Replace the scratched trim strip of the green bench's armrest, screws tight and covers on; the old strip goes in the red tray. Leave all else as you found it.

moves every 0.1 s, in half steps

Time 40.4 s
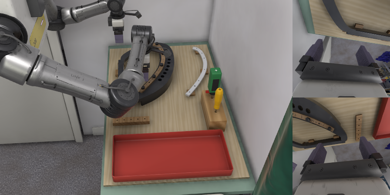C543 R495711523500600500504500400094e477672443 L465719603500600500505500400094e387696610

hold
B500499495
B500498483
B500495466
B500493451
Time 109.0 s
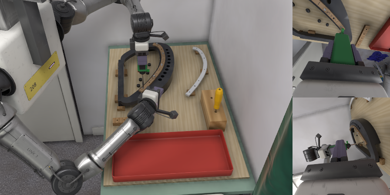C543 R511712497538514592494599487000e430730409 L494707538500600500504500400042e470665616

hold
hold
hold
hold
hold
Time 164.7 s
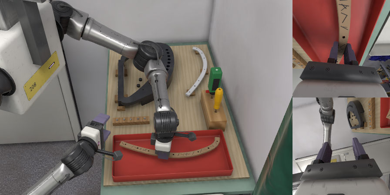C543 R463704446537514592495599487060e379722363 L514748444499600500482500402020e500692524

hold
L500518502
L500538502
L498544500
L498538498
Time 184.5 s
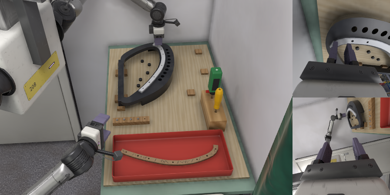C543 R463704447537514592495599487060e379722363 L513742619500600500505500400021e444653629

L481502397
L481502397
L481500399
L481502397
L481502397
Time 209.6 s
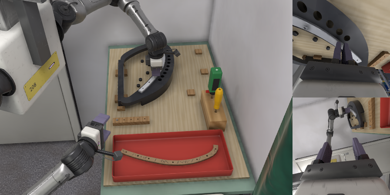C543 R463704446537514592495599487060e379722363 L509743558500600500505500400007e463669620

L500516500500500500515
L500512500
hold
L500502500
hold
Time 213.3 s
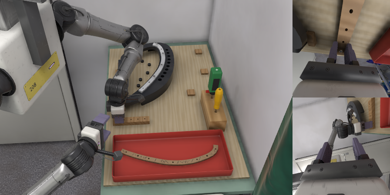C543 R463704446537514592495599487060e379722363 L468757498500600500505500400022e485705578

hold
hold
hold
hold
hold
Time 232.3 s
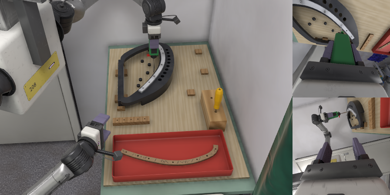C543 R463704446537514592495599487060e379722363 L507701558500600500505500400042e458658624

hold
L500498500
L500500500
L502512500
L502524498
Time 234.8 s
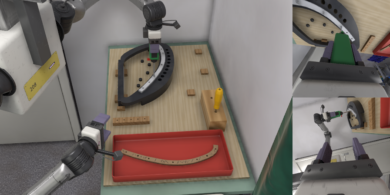C543 R463704447537514592495599487060e379722363 L507707558499600500505500400042e458659623

hold
L498514500
hold
hold
hold
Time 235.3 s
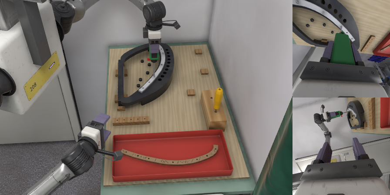C543 R463704447537514592495599487060e379722363 L507707558499600500505500400042e458659623

hold
hold
hold
hold
hold
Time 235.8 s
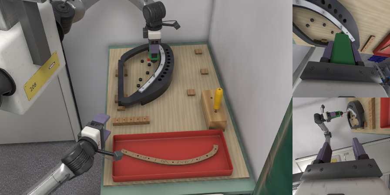C543 R463704447537514592495599487060e379722363 L507707558499600500505500400042e458659623

hold
hold
hold
hold
L498510500
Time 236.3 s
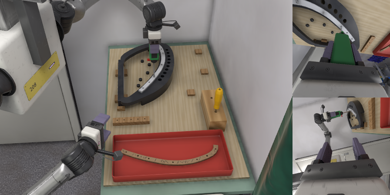C543 R463704447537514592495599487060e379722363 L507707558499600500506500400042e458659623

hold
hold
hold
hold
hold
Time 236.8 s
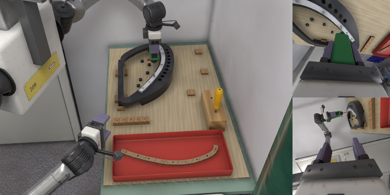C543 R463704446537514592495599487060e379722363 L507707558499600500507500400042e458659623

hold
hold
hold
L498504500
L500500500
L500498500500496500500
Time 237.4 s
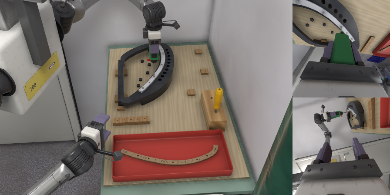C543 R463704446537514592495599487060e379722363 L507707558500600500506500400042e458659624

L500496500500488500500
L500490500
L502480502
L506470511
L512468522500502500500
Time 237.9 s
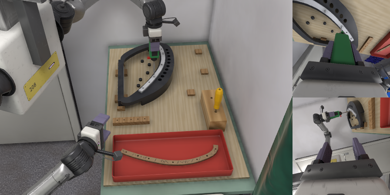C543 R463704446537514592495599487060e379722363 L507704559500600500512500401042e458658624

L520478540500504500500
L523490555500504500500
L526496561500504500500
L528498562500506498500
L527498557500506498500
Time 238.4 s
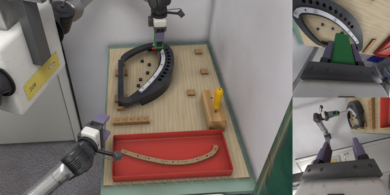C543 R463704446537514592495599487060e379722363 L513701573500600500507500400042e452655627

L522498550500504500500
L513498531502502500500
hold
hold
L500498498
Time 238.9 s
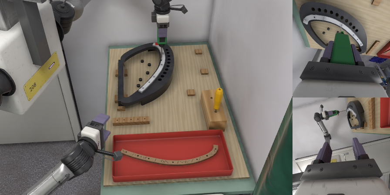C543 R463704446537514592495599487060e379722363 L516701580500600500505500400042e450654627

L500500500
L502512498
L502524498
L502524498
L500518500
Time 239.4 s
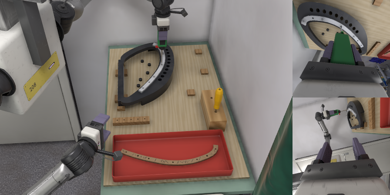C543 R463704446537514592495599487060e379722363 L517705579500600500505500400042e451655627

L500514500
L498512500
hold
L498514498
hold
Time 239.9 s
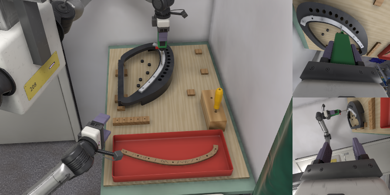C543 R463704447537514592495599487060e379722363 L517706579499600500505500400042e451655627

hold
hold
hold
L498514500
hold
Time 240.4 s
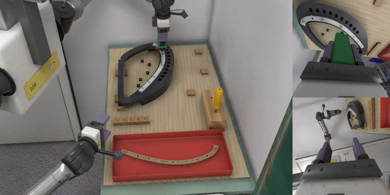C543 R463704447537514592495599487060e379722363 L517706579499600500505500400042e451655627

hold
hold
hold
L498514498
hold
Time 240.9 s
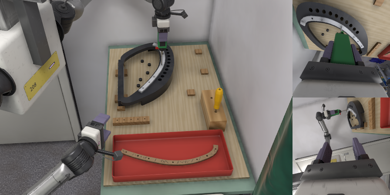C543 R463704447537514592495599487060e379722363 L517706579499600500505500400042e451655627

hold
hold
L498514500
hold
hold
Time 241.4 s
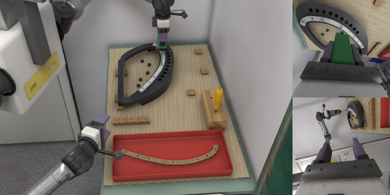C543 R463704447537514592495599487060e379722363 L517707579499600500505500400042e451655627

hold
hold
hold
hold
hold
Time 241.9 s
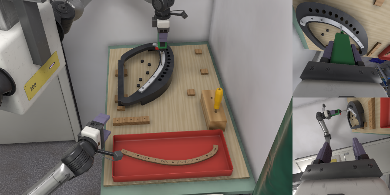C543 R463704447537514592495599487060e379722363 L517707579499600500505500400042e451655627

hold
hold
hold
hold
hold
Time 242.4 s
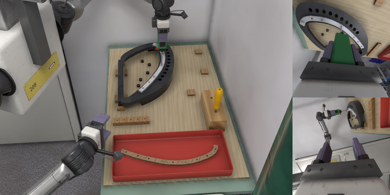C543 R463704447537514592495599487060e379722363 L517707579499600500506500400042e451655627

hold
hold
hold
hold
hold
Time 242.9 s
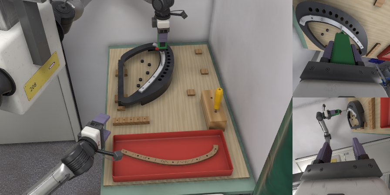C543 R463704446537514592495599487060e379722363 L517707579500600500507500400042e451655627

hold
hold
hold
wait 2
L500504498
L500500498
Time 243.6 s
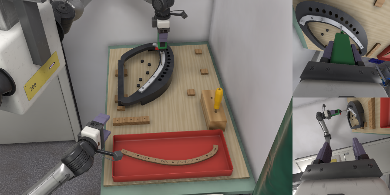C543 R463704446537514592495599487060e379722363 L517707579499600500507500400042e451655627

L500498500498496500500
L500496500498490500500
L500488498498492500500
L500480500
L502472513500500500500
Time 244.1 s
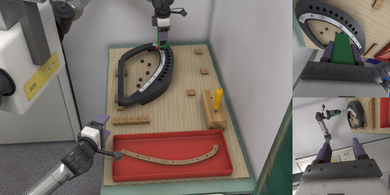C543 R463704446537514592495599487060e379722363 L517705579500600499512499401042e450655627

L504468527
L506476546500504500500
L508490560500506500500
L507498566500506500500e476494510
L505498566e476496510
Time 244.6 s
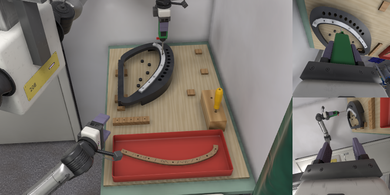C543 R463704446537514592495599487060e379722363 L518701594499600499508499400042e445652629

L505496564502504498500
L507496556502506498500
L504498533
hold
hold
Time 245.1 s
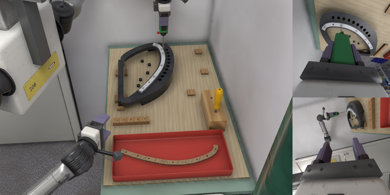C543 R463704446537514592495599487060e379722363 L519701603500600500505500400042e442651630

hold
L500514500
L500526500
L500526500
L500518500
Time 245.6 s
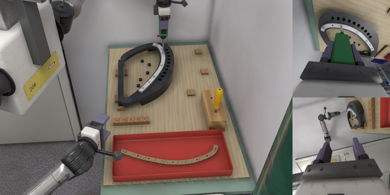C543 R463704446537514592495599487060e379722363 L519706603500600500505500400042e442651630

L500512500
L498512500
hold
L498514498500500500500
hold
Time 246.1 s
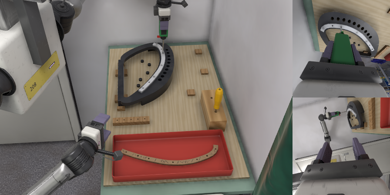C543 R463704447537514592495599487060e379722363 L519706603500600500505500400042e442651630

hold
hold
hold
L496514497
hold
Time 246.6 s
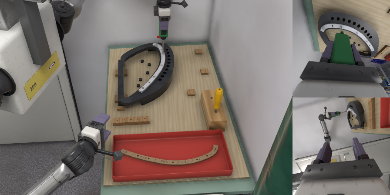C543 R463704447537514592495599487060e379722363 L519706603500600500505500400042e442651630

hold
L498514498
hold
hold
hold
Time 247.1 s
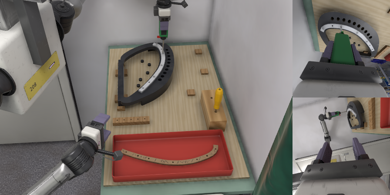C543 R463704447537514592495599487060e379722363 L519706603500600500505500400042e442651630

hold
L498514498
hold
hold
hold
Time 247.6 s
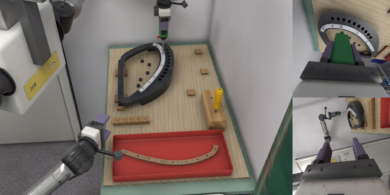C543 R463704447537514592495599487060e379722363 L519707603500600500505500400042e443651630

hold
L496514497
hold
hold
hold
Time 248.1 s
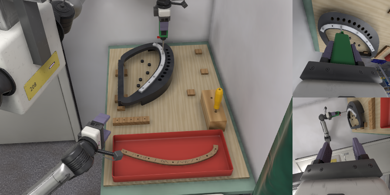C543 R463704447537514592495599487060e379722363 L519707603500600500505500400042e442651630

L498512498
hold
hold
hold
hold
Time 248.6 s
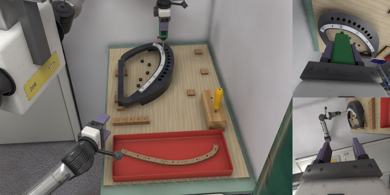C543 R463704447537514592495599487060e379722363 L519707603500600500506500400042e443651630

hold
hold
hold
hold
hold
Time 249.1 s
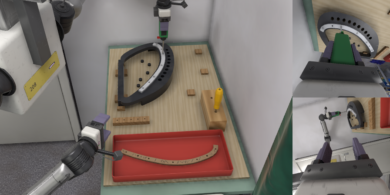C543 R463704447537514592495599487060e379722363 L519707603500600500507500400042e442651630

hold
hold
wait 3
L498504498
L500500498500504500500
L500498500500496500500
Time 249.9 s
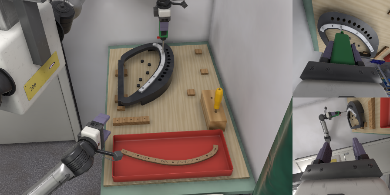C543 R463704446537514592495599487060e379722363 L519707603500600500507500400042e442651630

L500496500500490500500
L500488500500492500500
L500480502
L496470511
L492468523500502500500
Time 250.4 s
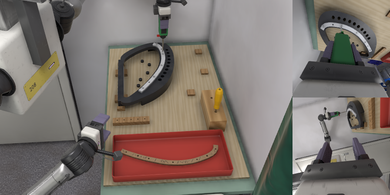C543 R463704446537514592495599487060e379722363 L519704604500600500512500401042e442651630

L487478542500504500500
L482490558500504500500
L481496564500506500500
L481498562500506500500
L482498560500504500500e473496505
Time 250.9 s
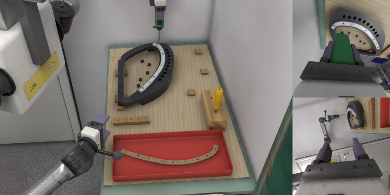C543 R463704446537514592495599487060e379722363 L514701618500600500507500400042e434647632

L483498552500504500500
L489498531
hold
L502498500
hold
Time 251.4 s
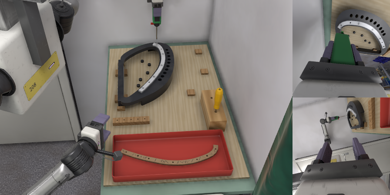C543 R463704446537514592495599487060e379722363 L512701625500600500505500400042e431647632

L500500500
L500512500
L502522500
L502524500
L502518500
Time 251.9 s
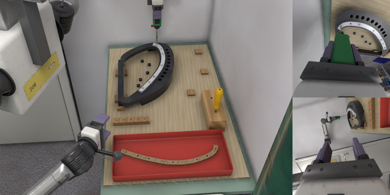C543 R463704446537514592495599487060e379722363 L512705625500600500505500400042e431647632

L500514500
L498512500
hold
L498512498
hold
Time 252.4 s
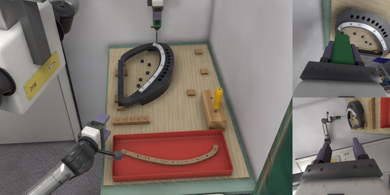C543 R463704447537514592495599487060e379722363 L512706626500600499505499400042e431647632

L498514498
hold
hold
hold
hold
